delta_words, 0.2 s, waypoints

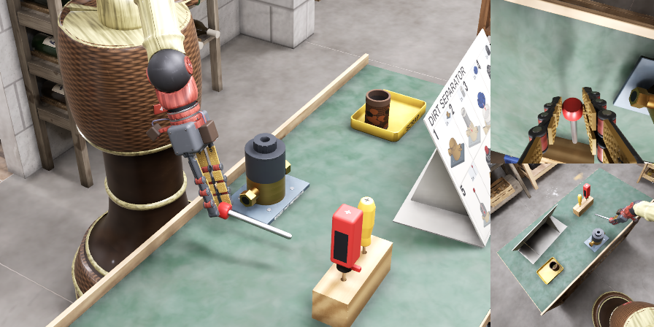R -90 997 1272, 27 92 -28, 34 18 92, 30. Camera 1102, -2 58 81, 100 3 0

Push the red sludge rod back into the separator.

R right 12 up 42 away 19 tipnear 6 ccw 12 tipleft 11 close 14
